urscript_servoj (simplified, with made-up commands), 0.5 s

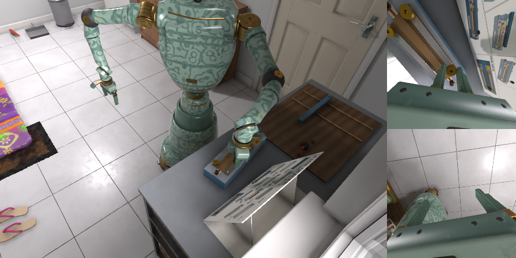R joints -25 86 -49 98 42 -17 88, 103 -523 682, 0 0 -100, -56 -83 0, 110. L joints 78 30 -71 57 107 -108 162, 605 275 918, -1 -1 -100, 97 22 -1, 25. Torso joints 344. Base. Camera 1270 193 1798, -67 -10 -73, -19 98 3
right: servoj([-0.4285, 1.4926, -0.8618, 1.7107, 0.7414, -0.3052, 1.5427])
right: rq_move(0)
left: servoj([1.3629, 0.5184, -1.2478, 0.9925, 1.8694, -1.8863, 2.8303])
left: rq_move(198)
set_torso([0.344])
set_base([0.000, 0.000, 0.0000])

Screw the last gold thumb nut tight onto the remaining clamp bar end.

right: servoj([-0.4287, 1.4923, -0.8621, 1.7096, 0.7412, -0.3030, 1.5415])
left: servoj([1.3623, 0.3656, -1.2502, 0.7698, 1.7866, -1.7981, 2.7757])
left: rq_move(255)
set_base([0.000, 0.000, 0.0001])
